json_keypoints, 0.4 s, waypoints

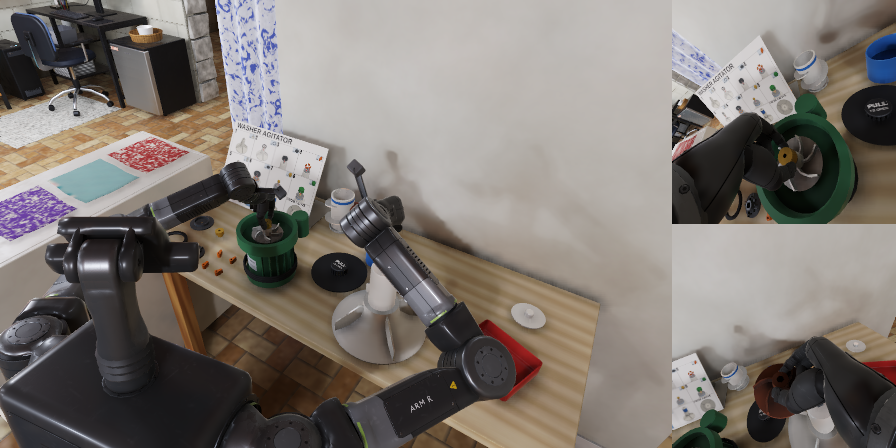R 611 -158 366, 55 56 -62, 71 -70 0, 11, tips 15 29 124, 15 65 125, 7 45 63, -10 43 56, -22 42 51. L 672 162 198, 0 0 -100, -99 -11 0, 9, tips 16 -30 123, 16 -65 125, 7 -44 69, -10 -40 61, -21 -40 55. Base. Camera -158 -365 928, 74 28 -61, 37 -93 2
{"right": {"points": [545.4, -225.0, 440.8, 600.3, -146.9, 366.5, 622.5, -168.7, 366.4], "thumb": [14.6, 28.8, 124.3], "index": [14.9, 64.6, 125.5], "middle": [6.7, 45.1, 62.9], "ring": [-9.7, 42.7, 56.0], "little": [-22.1, 42.1, 50.6]}, "left": {"points": [672.5, 161.3, 318.3, 657.6, 160.2, 198.3, 686.7, 163.5, 198.2], "thumb": [15.8, -30.0, 123.4], "index": [16.2, -64.5, 124.8], "middle": [6.7, -44.1, 68.5], "ring": [-10.1, -40.3, 60.8], "little": [-20.9, -39.8, 54.8]}, "base": [0.0, 0.0, 0.000]}

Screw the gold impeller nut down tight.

{"right": {"points": [545.4, -224.9, 441.1, 604.3, -150.7, 366.7, 618.5, -164.7, 366.7], "thumb": [17.8, 51.0, 116.8], "index": [18.9, 40.9, 116.6], "middle": [6.6, 45.2, 62.9], "ring": [-10.2, 42.6, 56.6], "little": [-21.9, 42.1, 50.4]}, "left": {"points": [672.4, 163.0, 319.0, 664.8, 169.0, 198.9, 679.8, 155.7, 199.0], "thumb": [18.7, -56.8, 112.3], "index": [20.2, -36.5, 112.7], "middle": [6.7, -44.1, 63.6], "ring": [-10.1, -41.4, 57.3], "little": [-21.1, -40.6, 52.2]}, "base": [-0.1, 0.0, 0.001]}
